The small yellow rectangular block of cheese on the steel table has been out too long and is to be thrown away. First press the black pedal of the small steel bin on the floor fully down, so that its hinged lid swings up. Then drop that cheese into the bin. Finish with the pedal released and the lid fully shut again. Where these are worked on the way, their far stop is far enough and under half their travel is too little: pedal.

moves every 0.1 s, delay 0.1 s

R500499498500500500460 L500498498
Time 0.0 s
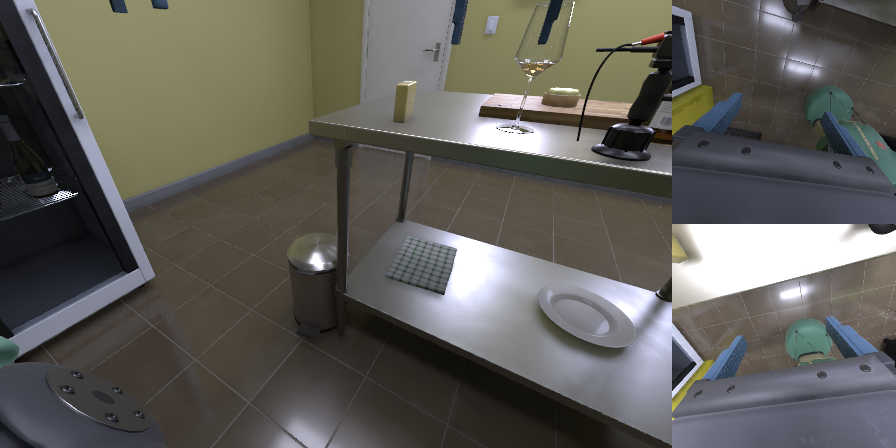C532 R563500380500600500585500447110e622466270 L422488392500600500585500447110e358463286

R495505498501500500460 L505499500e500504513
R488515499502500501460 L513500503e497510523
R481527500503499501460 L520501506501500500500e501507526
R475536500505499502460 L525501508
R472541500507499502460e503511510 L530501509502499499500
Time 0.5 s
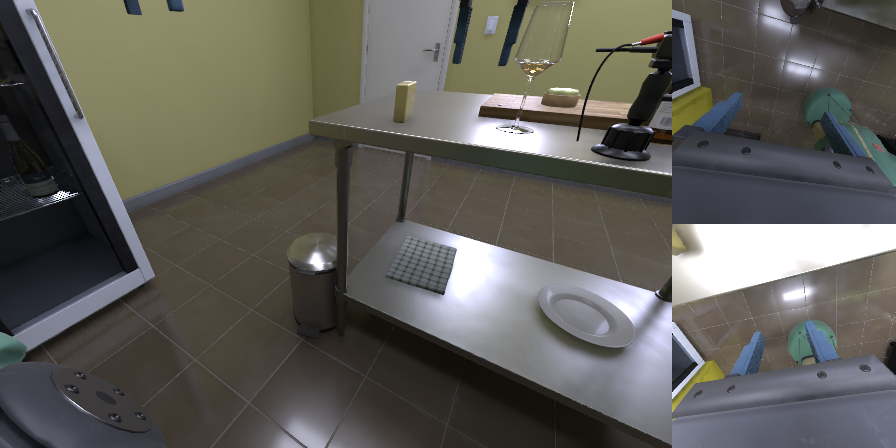C532 R558507381499600502585502447058e623468271 L427489394500600500585500447110e358465292

R472542501507499502463e501511511 L534501510e516493523
R471544502508499503500e500513514 L535502510502500499500e511503532
R471545505508498503500e501514515 L535503512502500498500e512502532
R473545507509498503500e500515516 L535503512502499498500e517496526
R474545506509498503500e499515517 L536501511503499498500e515500530
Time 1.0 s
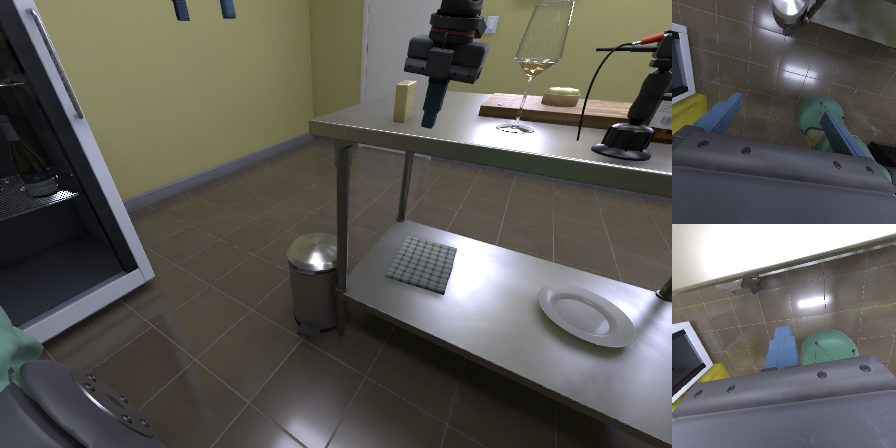C532 R540534383495598517586513450000e624473275 L447491401502600503585500447110e365463303

R475546506509499504500e497516518 L536502510503499498500e514504531
R475545508510499504500e495515518 L535503511503499498500e518498525
R476545509510498503500e493516520 L536503512504499498500e519499526
R477545510510498503500e491516521 L536502511504499498500e516504530
R476546511511498504500e489516522 L535504512504499498500e518502528
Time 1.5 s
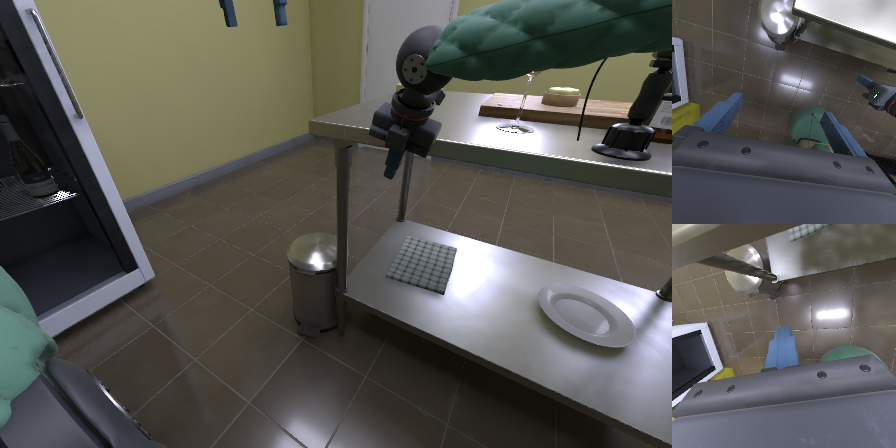C532 R527560388489594533586526456000e622479283 L466493408504599509586501449110e373462315

R477547511511498504500e487516523 L536504512504499497500e518505530
R478547511510498503500e483516524 L536503511504499497500e518505529
R479546512510499503500e481517525 L535504512504499497500
R479546513510499503500e480520526 L536504512505499497500e522500523
R481545513510498503500e481524527 L536504512506499497500e519506527
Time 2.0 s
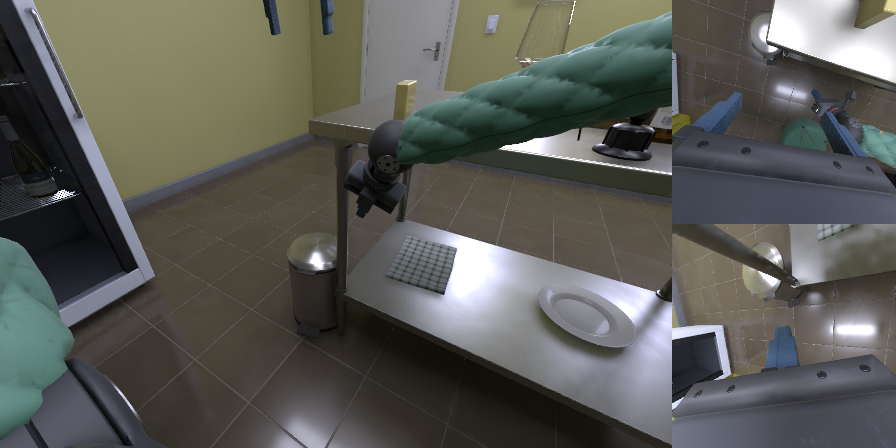C532 R514586395482585549585539465000e614485294 L486496415508598516587501451110e382462327

R481547514510498503500e484532529 L536505512506499497500e521503523
R481547514510499503500e491544531 L535505513506498497500e523500520
R482547514510499503500e497556531 L536504512506498497500e521506525
R482547515510499503500e500565530 L536505513506498496500e521507524
R483546516509499503500e501568526 L534507514507498496500e522502518
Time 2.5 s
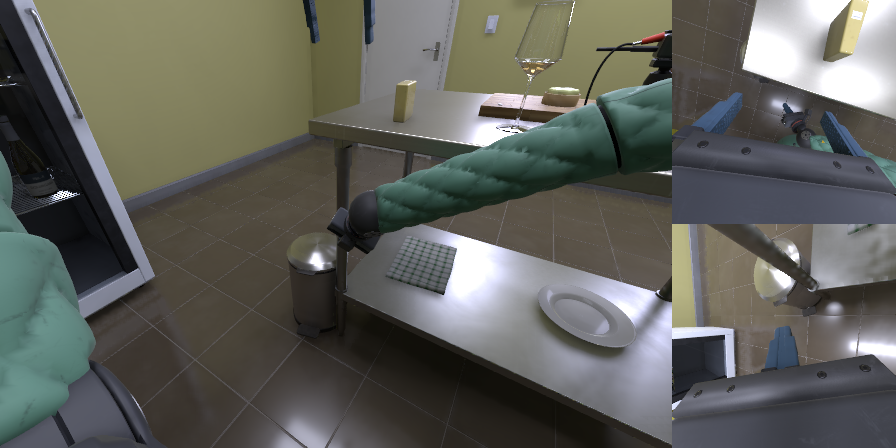C532 R503613403476574563584549475000e608503308 L505500423512596527589501454110e393463338

R483546516508499502500e500571524 L535505512507499496500e521506522
R484545515508499502500e497571520 L534505512507499496500e521510525
R485547516508499502500e495571516 L533507514507498496500e521514528
R486548517507499502500e491569514 L534506514506498496500e524513526
R486548517506500502500e488566511 L533506514506498497500e526510523
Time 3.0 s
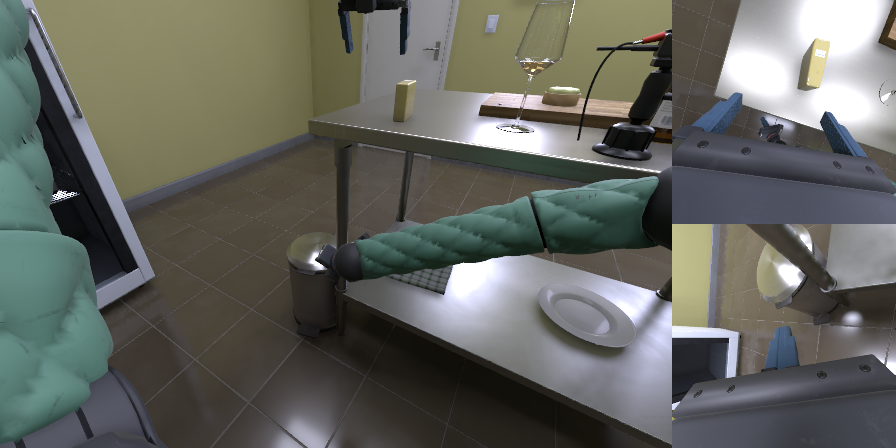C532 R495636410471565571582554484000e607538319 L522504430517591538590501457110e403466348

R487545516504500501500e484560509 L530506512505499497500e524512523
R488544516e480552508 L528505511504499498500e522512522
R489539514e479542506 L522504510503499498500
R493529511e483533504 L518503507503500498500e517508514
R496518506e488522502 L512500503e512510513
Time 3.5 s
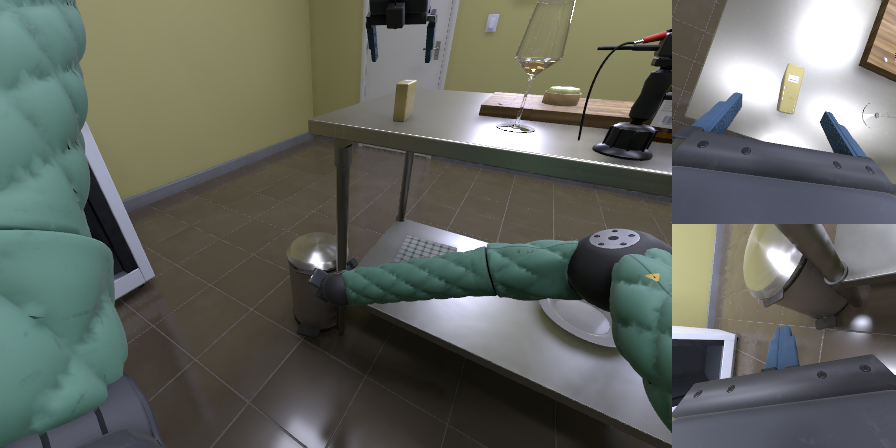C532 R486663419469560574581557487000e599566323 L538508438520587545592500460110e414469356

L505499501501500500500e508508510
hold
hold
R500499500
hold
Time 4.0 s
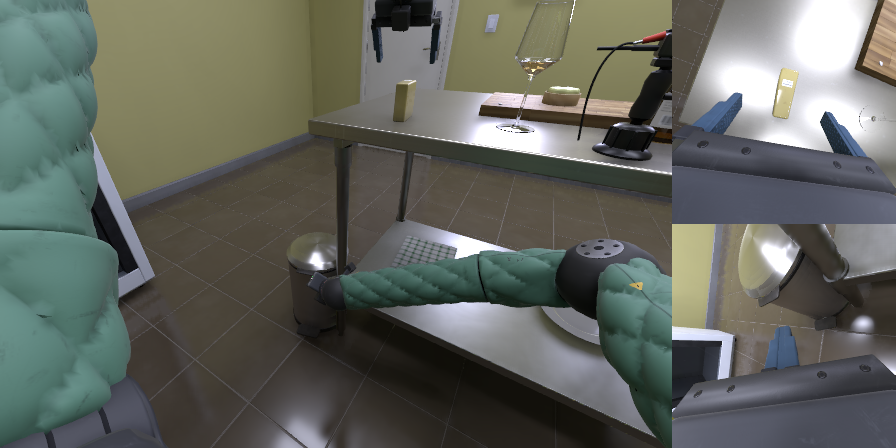C532 R486666420470560574582557487000e597570324 L541508439521586546591500459110e416471358

hold
L500497497
hold
hold
hold
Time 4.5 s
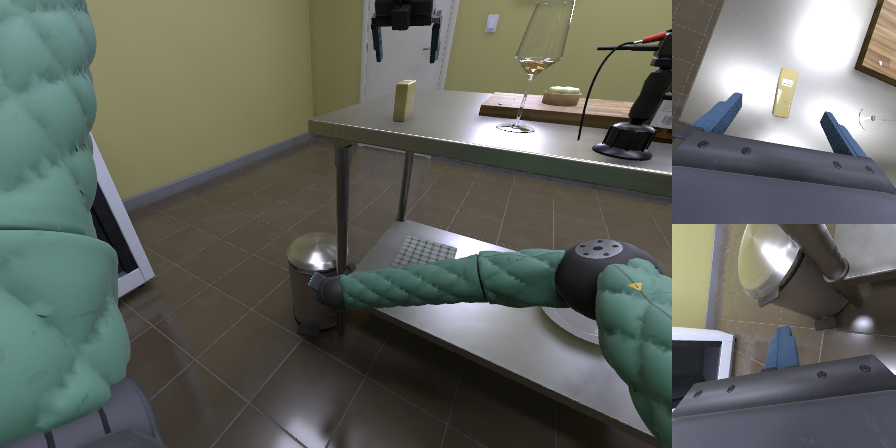C532 R486666421470560574582557487000e597570324 L541508438521586546591500459110e415471358

L503508503497500501472
L506519508495500502500
L508529512495500503500e518518520
L508534513495500502500e516528527
L507536514e513529526
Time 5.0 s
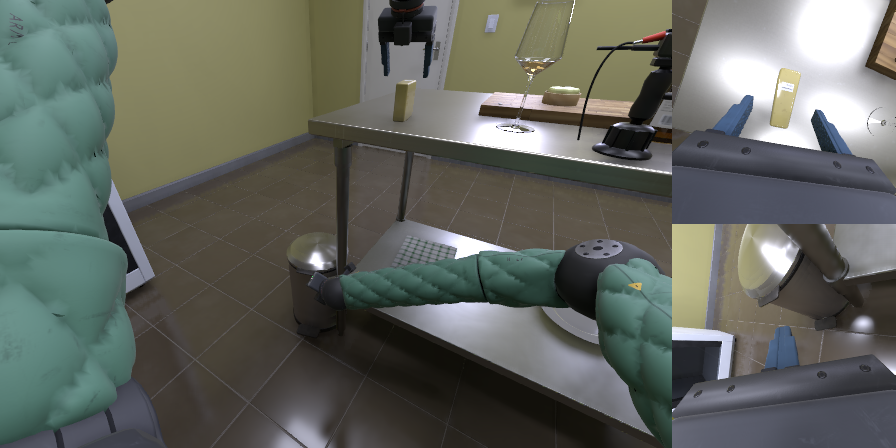C532 R486666421470560574582557487000e597570324 L543518443518590540591500459082e419474362

L506532512499500501500e511521518
L505524509
L505518506
L502509503
hold
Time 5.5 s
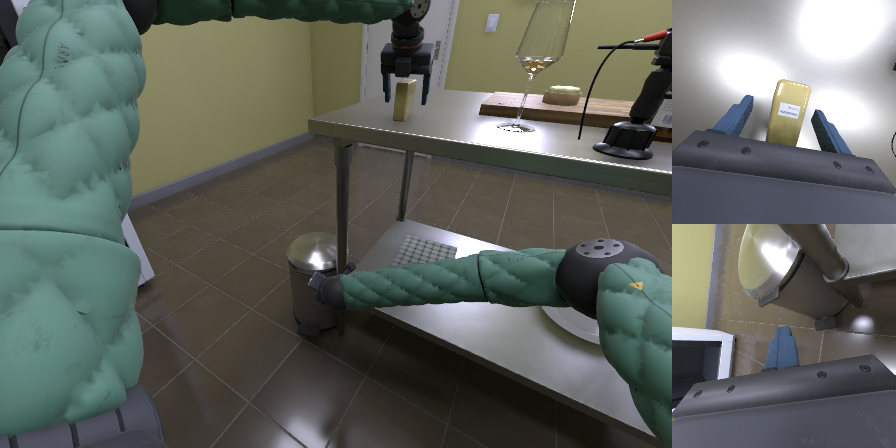C532 R486666420470560574582557487000e597570323 L546533449517591538591500460082e423482369

hold
R500498499 L501498498500500500460
L501498499500500500460
L500498499501500500460
L500498499501500500460
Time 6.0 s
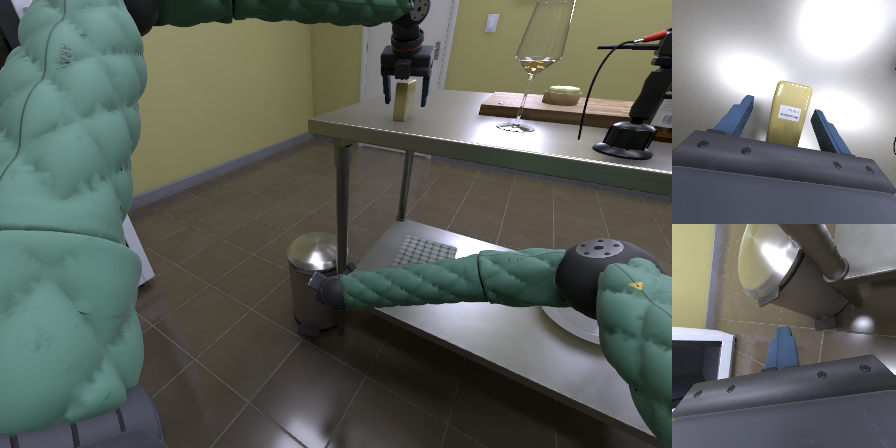C532 R486666420470560574582557487000e597570323 L546533449517591538591500460070e424482370

L500498498500500500460
L501498498500500500460
hold
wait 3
L500497499
L500491499
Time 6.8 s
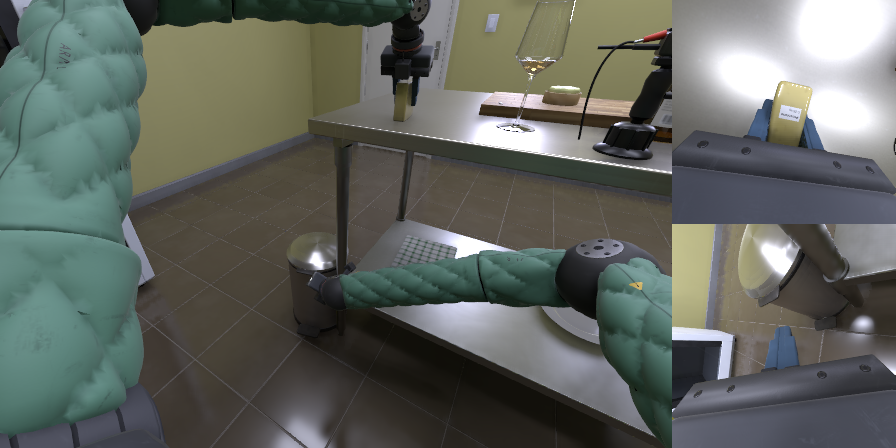C532 R486666420470560574582557487000e597570323 L546533449517591539591500460032e424482370

L500483498
L500475498
L500470498
L500470498
L500474498
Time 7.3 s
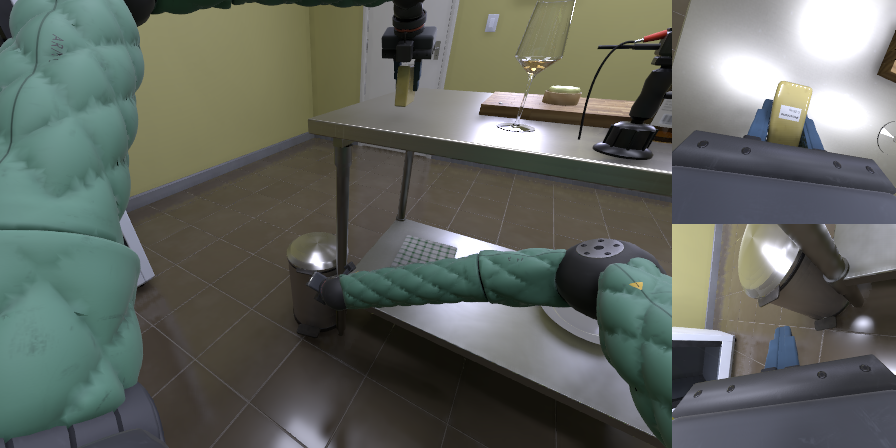C532 R486666420470560574582557487000e597570323 L546523449517591539591500460032e424480368

L500483499
hold
hold
L500498498
hold
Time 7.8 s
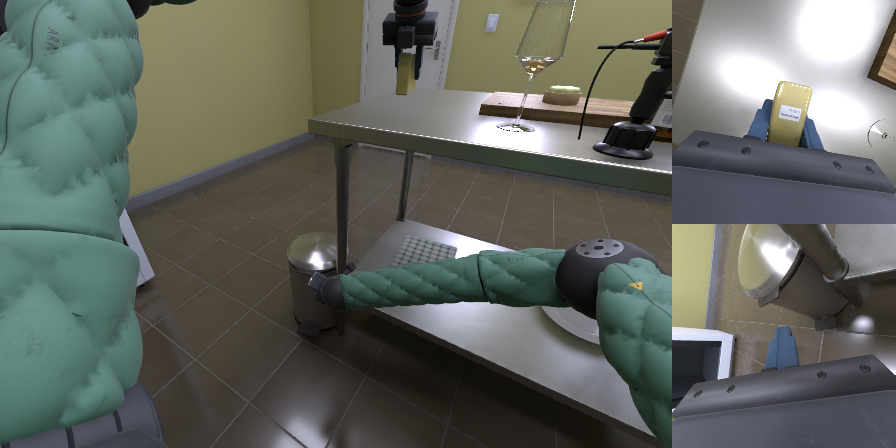C532 R486666420470560574582557487000e597570323 L546518449517591539591500460032e425477367

hold
L500497498
L500497498
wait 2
L489495501
L475494505
L463493508499499499500e476514504
L457494509e473516504
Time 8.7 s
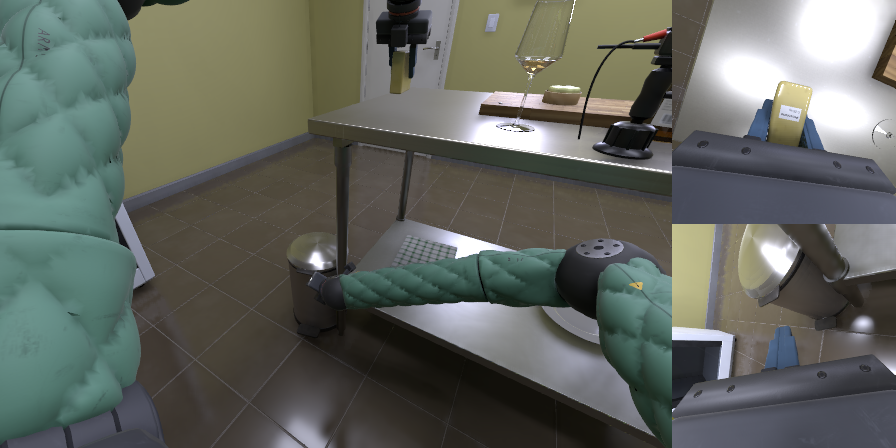C532 R486666420470560574581557487000e597570323 L540517450517590539591500460032e421478366

L452496511499499500500e471516501
L452496511499498500500e473516500
L450497511498497499500
L450499510498497499500
L449503510498497499500
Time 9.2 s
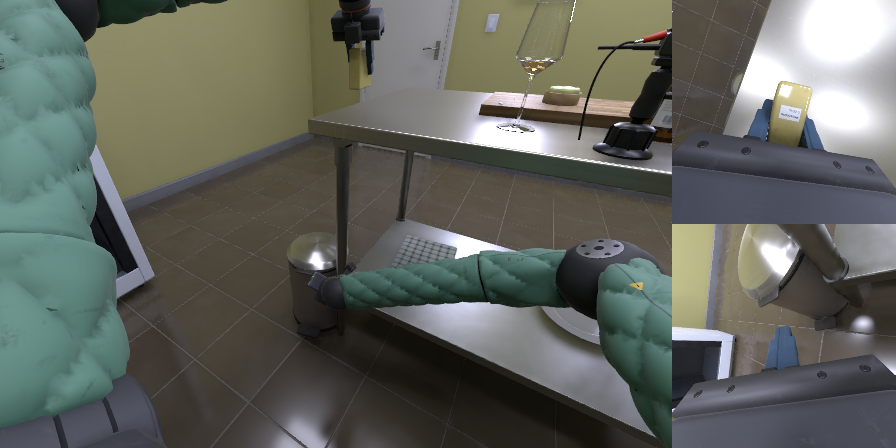C532 R486666420470560574582557487000e597570323 L515516456517591537593498463032e403486364

L450504509498497499500
L452507508497497499500
L451510508497497499500
L452513506497496499500e475526499
L452517505497496499500
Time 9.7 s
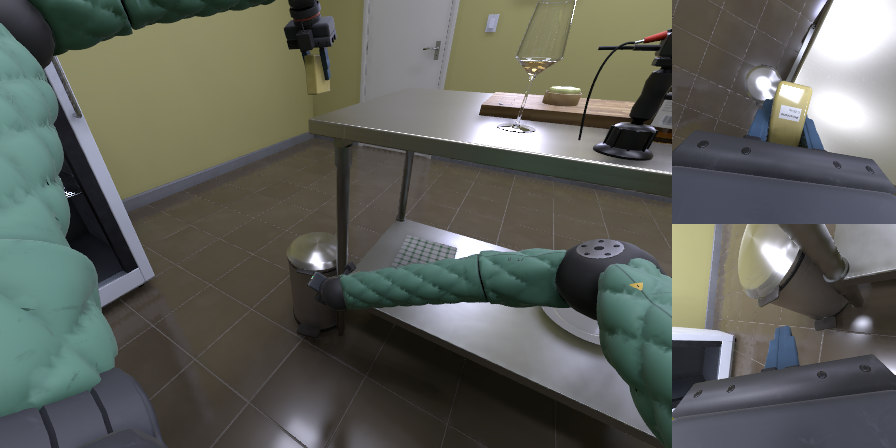C532 R486666420470560574582557487000e597570323 L488521462518592534594494468032e386495361

L455521504497496499500
L457524502497496499500
L459528500497496499500
L463531499497496499500
L466534498497497499500
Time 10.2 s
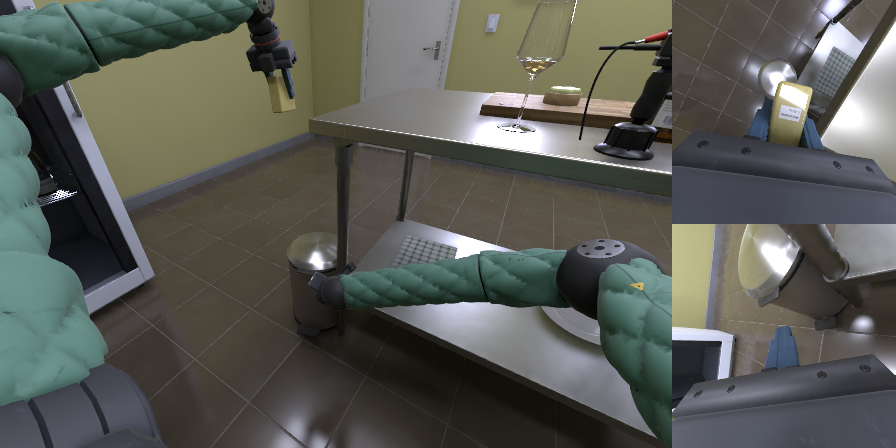C532 R486666420470560574582556487000e598570323 L466532465518594530596490475032e370509357

L472532496498498499500
L479527495499498499500
L486520496e492519500
L493511497
L498502498499500500500
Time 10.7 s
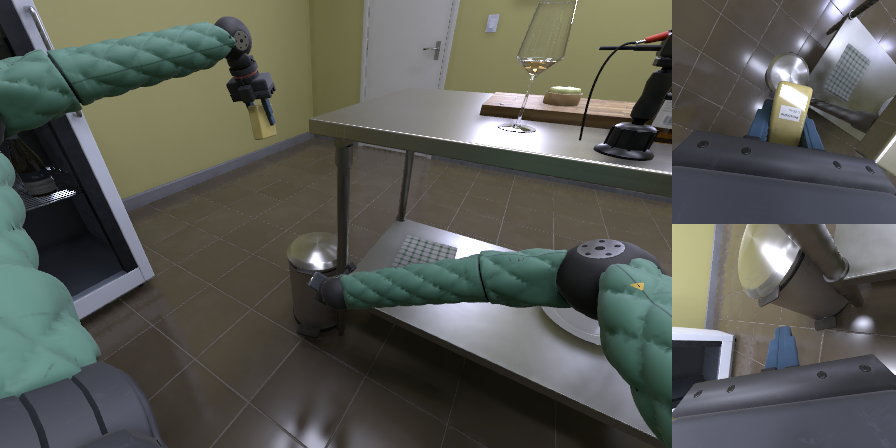C532 R487666420470560574582557487000e598570323 L450551464518594528597487480032e360523353

hold
hold
hold
R500501499 L500499499
R500505499e495509501 L500503499e504505504
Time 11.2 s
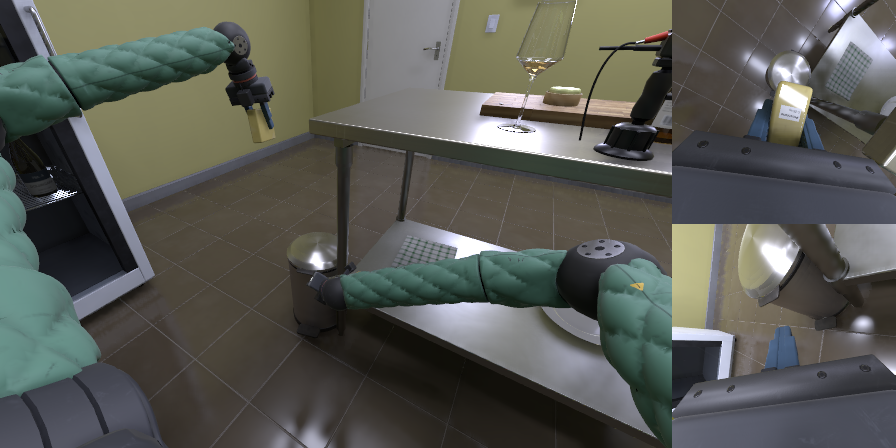C532 R487666420470560574582557487000e598570323 L449553464518595527597487480032e360524353

R501509499e495514501 L501508498e504511504
R500513499e496518501 L500513498e504515503
R500516500e496522501 L500516499e504518503
R500520499e495525501 L500519499e504520503
R500524499e495529501 L500522498e503522503
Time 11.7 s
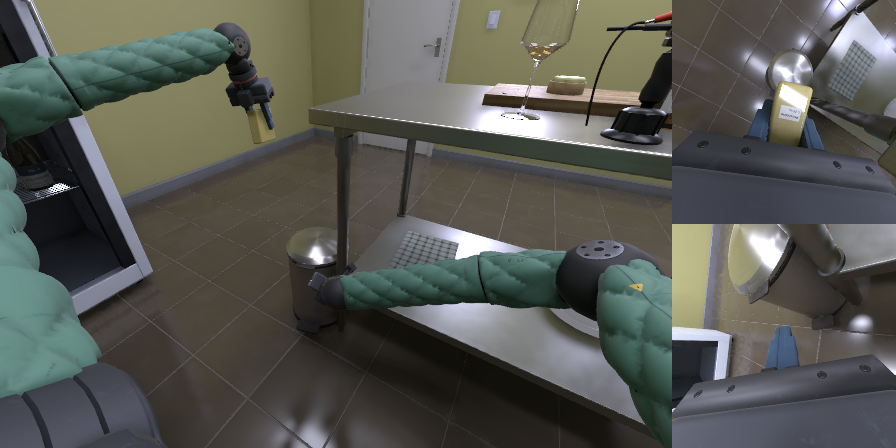C532 R487667420470560574582557487000e598571323 L449553464518595527597487480032e360524353

R500525499e495530501 L501523498e503523503
R500523500e496528501 L501522499e503523503
R500520500e496526501 L500520499e503521503
R500518499e496524501 L500518498e503520503
R500518499e496524501 L500517498e503520503
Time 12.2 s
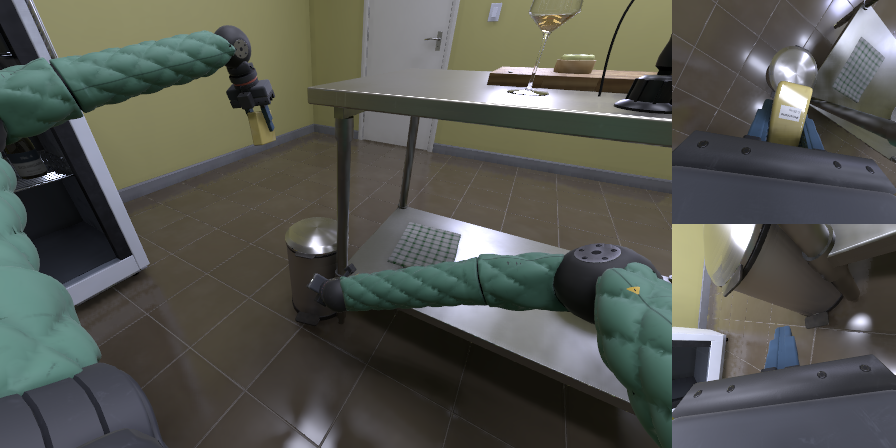C532 R487668421470560574582557487000e598571323 L449555464518595527597487480032e359523353

R500517499e496523501 L500516499e504519503
R501519499e496524501 L500518499e504520503
R501520500e496525501 L500519499e503521503
R500520500e496525501 L500518498e503521503
R500518499e496524501 L500517498e503520503
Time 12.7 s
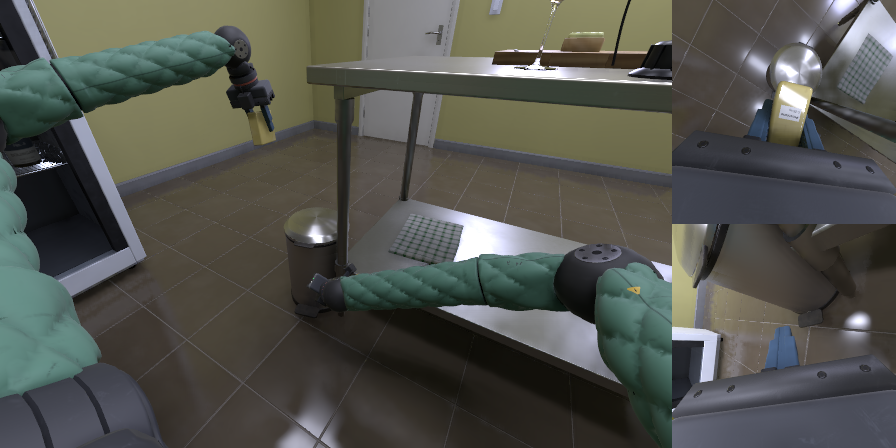C532 R487668421470560574582557487000e598571323 L449555464518595527597487480032e360523354

R500518499e496523501 L501517498e503519503
R500517500e496522501 L501516499e503518503
R500517499e496522501 L500516499e503518503
R500516499e496521501 L500515499e503517503
R500515499e496520501 L500513499e503517503
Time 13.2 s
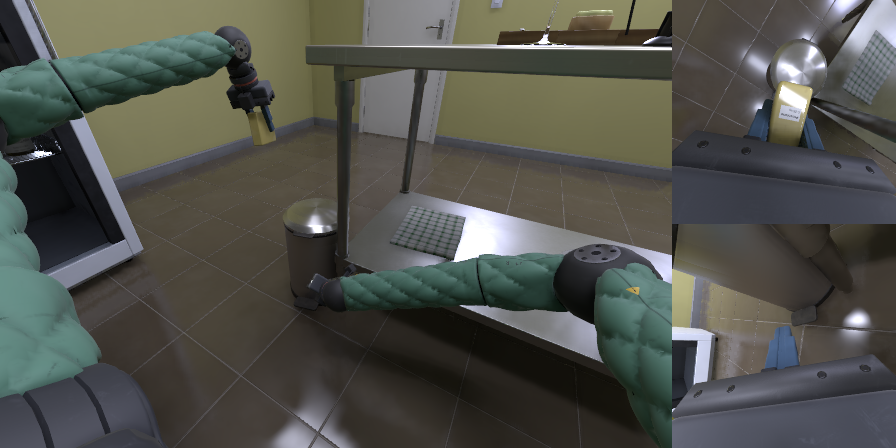C532 R487668421470560574582557487000e598571324 L449555464518595527597487480032e359524354

R500514500e496520501 L500513499e503516503
R500515500e497520501 L500514499e503516502
R500518500e497523501 L500517499e503519502
R500519499e497525501 L500518498e503521502
R500520499e497525501 L500519498e503522503
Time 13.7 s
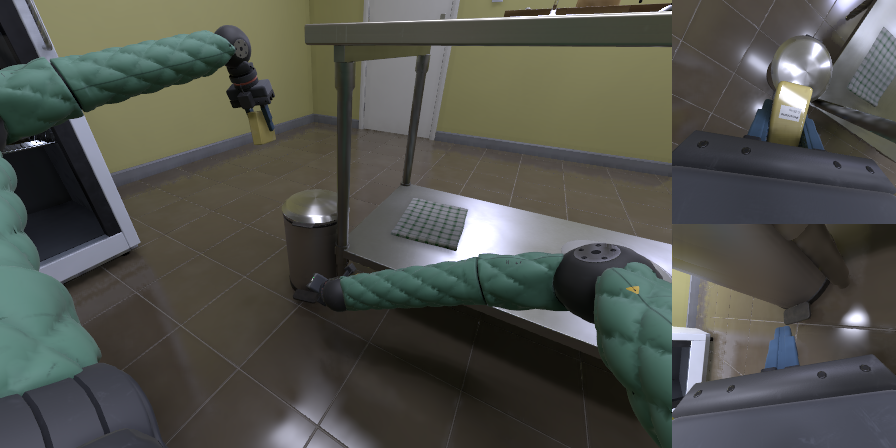C532 R487668421470560574582557487000e597571324 L449554464518595527597487480032e360523354

R500520500e497525501 L500519499e503522503
R500520500e497525501 L500519499e503522503
R500519499e497524501 L500518499e503522503
R500514499e497519501 L500513499e503520503
R500510500e497515501 L501509499e503515503
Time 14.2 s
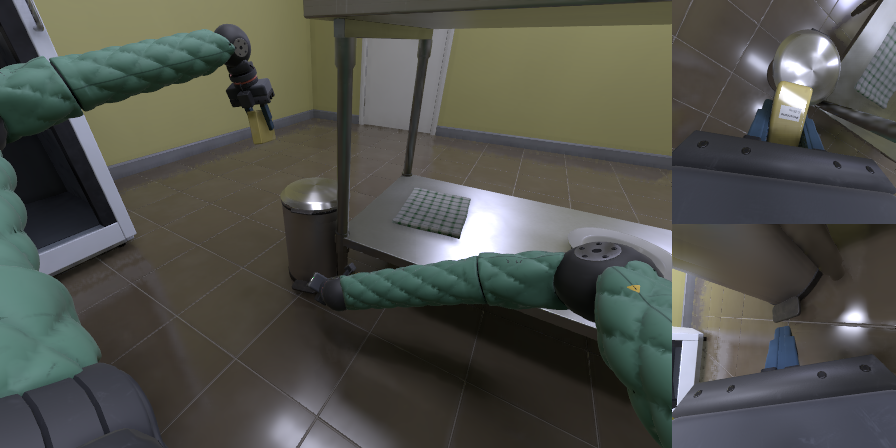C532 R487668421470560574582557487000e597571324 L449554464518595527597487480032e360524354

R500506500e497511501 L501505498e503509502
hold
hold
L500497499
hold
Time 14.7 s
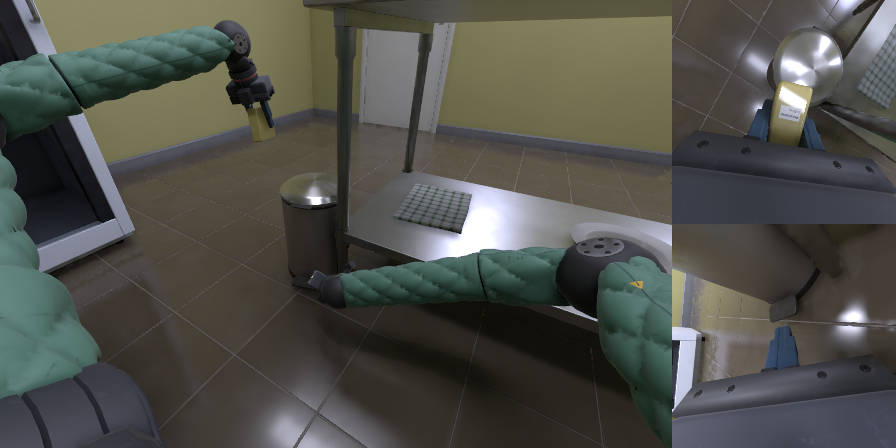C532 R487666421470560574582557487000e598570324 L449552464518595527597487480032e360523354

hold
R496502509e492516501
R492505520e486526501
R488509528e475523504
R486510534e468526505
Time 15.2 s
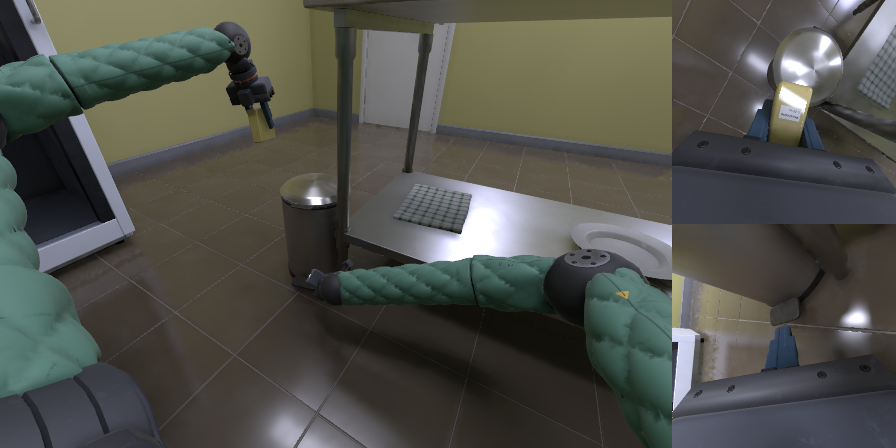C532 R484669427470560574582556487000e595575324 L449553464518595527597487480032e360523354

R485513537e467540501
R485517536e464543499 L500497499
R489521526e467539498
R494523515e476539494
R498522507
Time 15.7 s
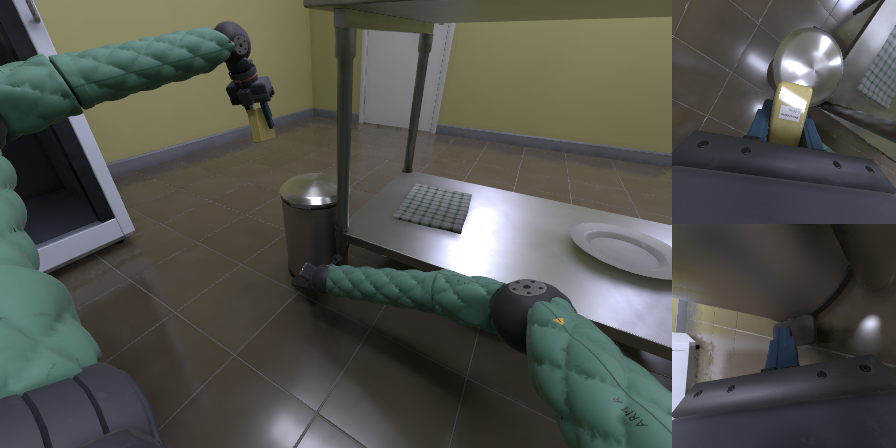C532 R477678444470561574582556487000e579591325 L449552464518595527597487480032e360523354

R499517502
R500510500
R500506499
R501506499
R500508499
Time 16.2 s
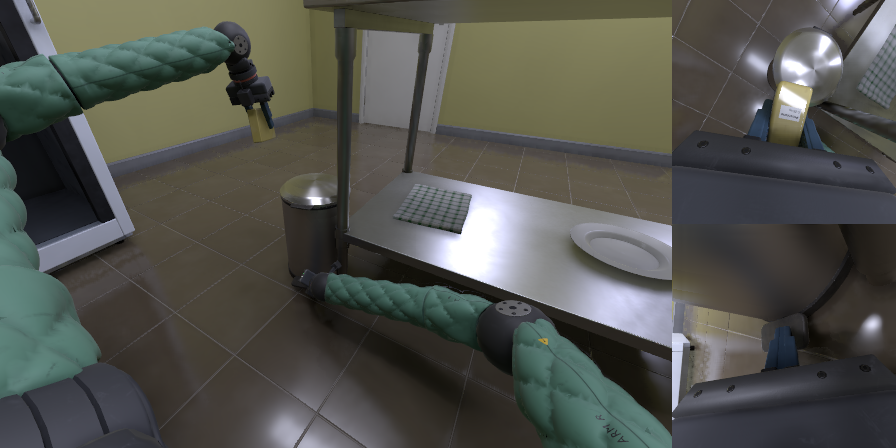C532 R477686445470560574582557488000e575601323 L449552464518595527597487480032e360523354

R500511499
R500513499
R500514499
R500515499
R500515499
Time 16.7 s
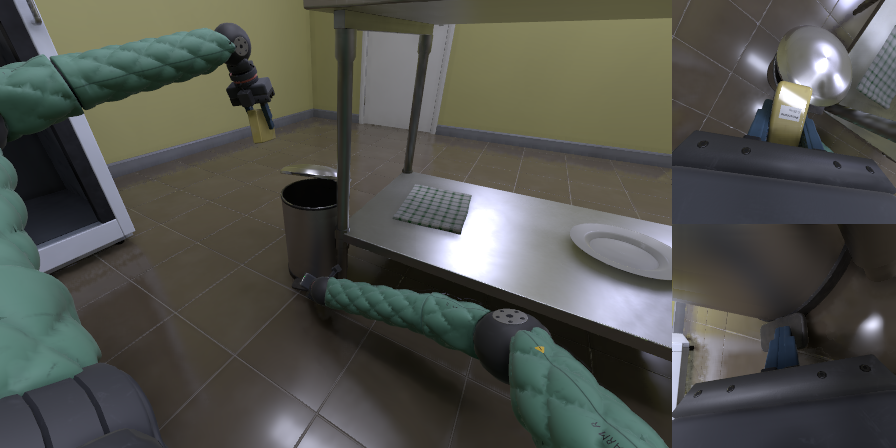C532 R477689445469559575581557488000e574605322 L449553465518595527597487480032e360523355

R500515499e487506499
R500513499
R500510499
R500507499
hold
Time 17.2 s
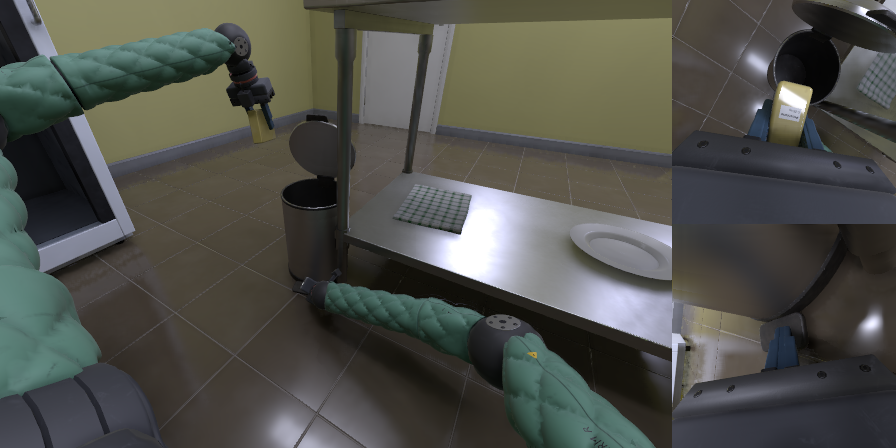C532 R477693446469559575581557488000e572607321 L449553465518595527597487480032e360523354

hold
hold
L506508503500499500500
L512520506500498501500
L516529509499497501500
L518532510498497500500
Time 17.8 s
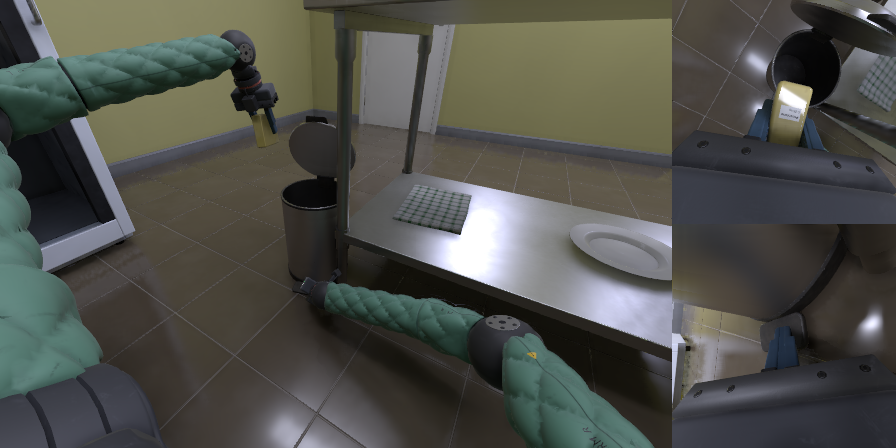C532 R477694446469559575581557488000e572608321 L452558466517595527597487482032e362523356

L519534510498496500500e519499516
L519535510498495501500e520501517
L519535510498495501500e523500519
L519534510498495501500e524497518
L519535509498494501500
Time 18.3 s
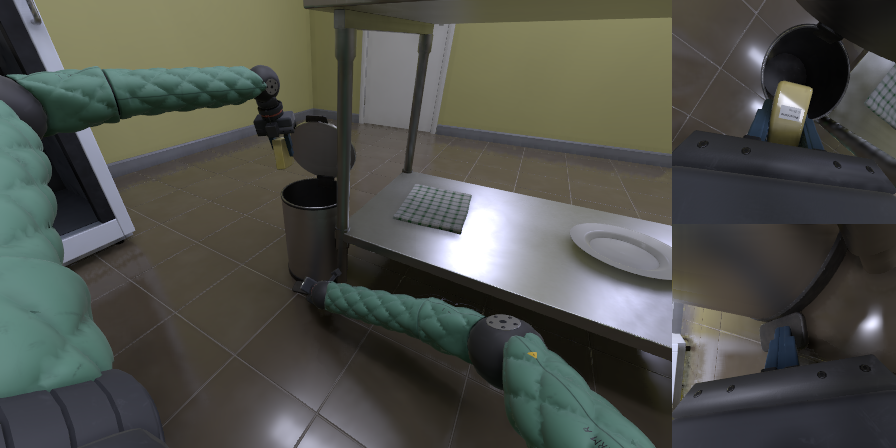C532 R477693446470559575581557488000e572607321 L462577472514596524599488490032e371521364

L519535509497494500500
L518536509497495500500
L517535508498495501500
L518534508499496501500
L517531507499497500500e532497517
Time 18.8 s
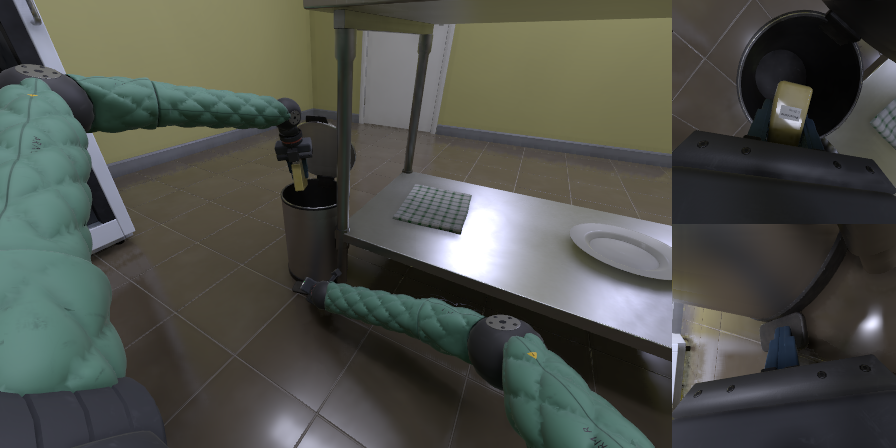C532 R476693446469559575581557488000e572607321 L471596477511597520599489500032e385520373

L514527506499497500500
L511518504
L505510502
L501500501500500500500
hold
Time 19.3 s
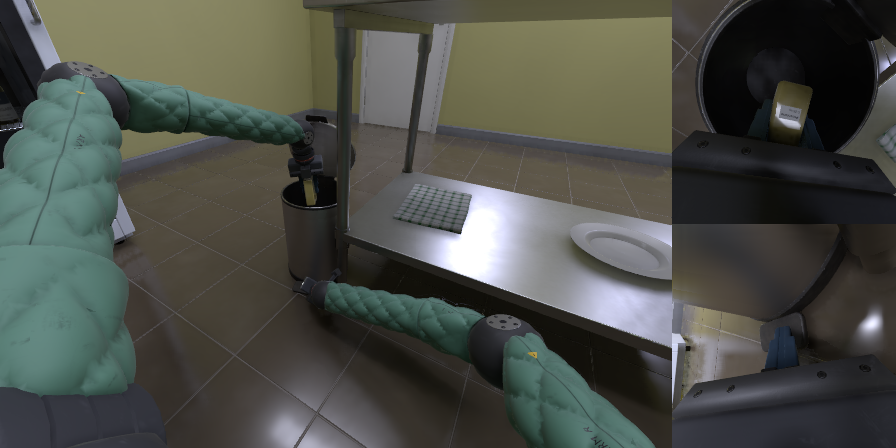C532 R476693445470559575581557488000e572607321 L478612481509598519599490505032e395519378

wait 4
L500498500
hold
hold
hold
L500498499500500500540
L500498499500500500540
L500497499500500500540
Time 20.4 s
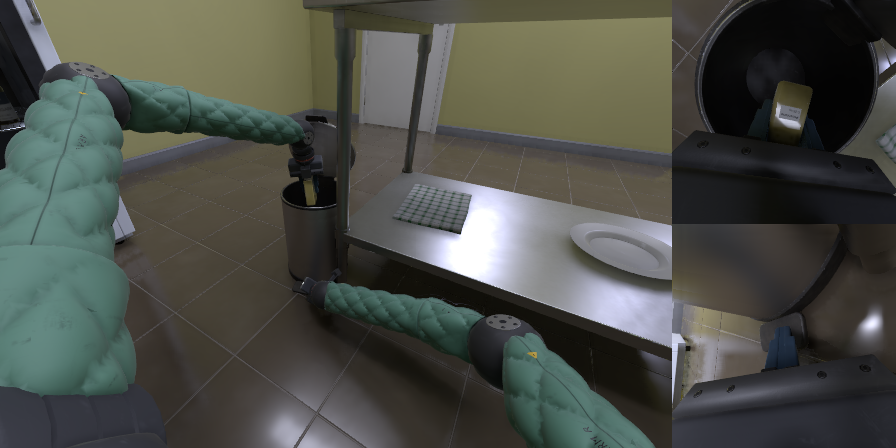C532 R476693446469559575581557488000e572607321 L479612481509598519599490505032e396519378

L500497500500500500540
L500499500500500500537
L500499499
hold
hold
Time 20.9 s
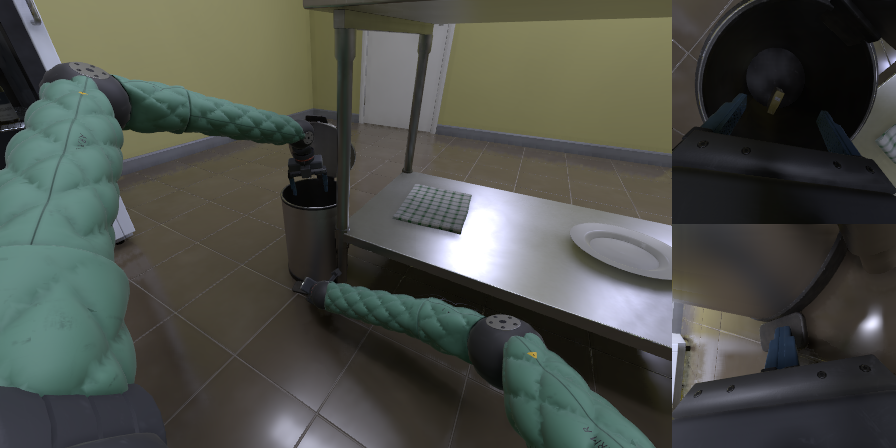C532 R476693446469559575581557488000e572607321 L479612481509598519599490505099e396519378

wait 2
L497493498
L493483496501501500500
L487471493501502500500
L483462491501503500500
L480456489502505499500
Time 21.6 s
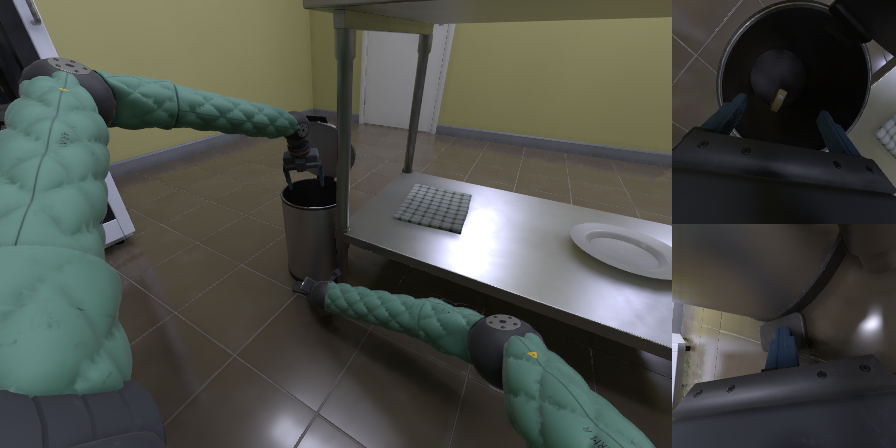C532 R476693446469559575581557488000e572607321 L475606480509598520599490504099e391517376

L478453488503506499500
L477452488503506499500
L477451487503506499500
L477452486503506499500
L476452486503507500500e475508483
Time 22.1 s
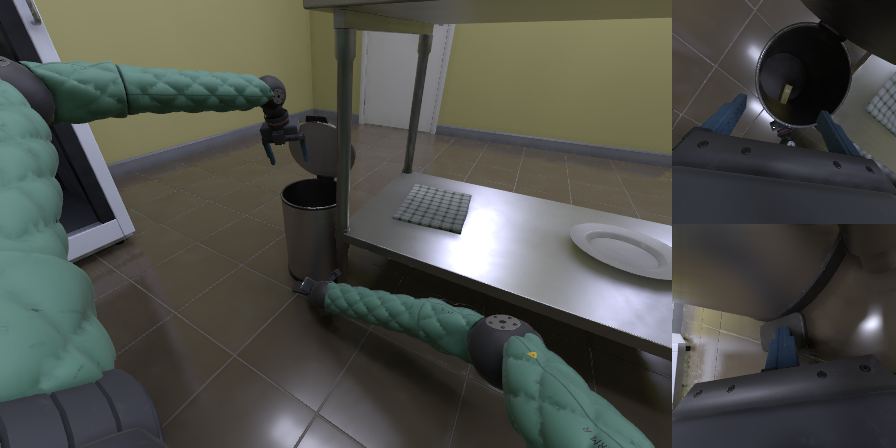C532 R476693446469559575581557488000e572607321 L462579473514596524599487491099e375516364

R500502499 L477453486503506500511
R501497498 L478455487502505499500
R501492498 L481460488501504499500
R500489499 L485468489501503500500
R500488500e498491503 L491478492
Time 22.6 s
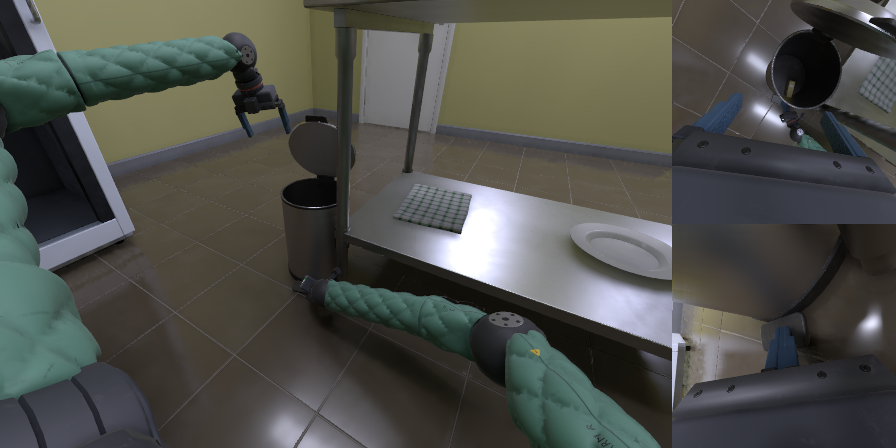C532 R477691445470560574581557488000e573606321 L451556466518595527597487481110e362519355

R500488500e498492503
R501489500e499495502
R501489499e500496502
R500485498e502493502
R501479497e505490503
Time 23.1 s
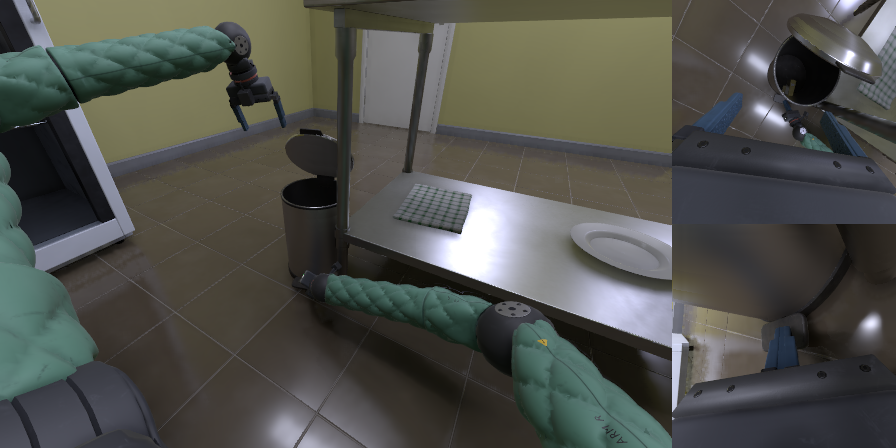C532 R477686445470560574582557487000e575601323 L449553465518595527597487480110e361519353

R504473492500500500540e513488502
R507472482500500500540e524486499 L500498499
R511472473500500500540e533487496
R513476466500500500540e536492493
R515479464500500500540e536495491
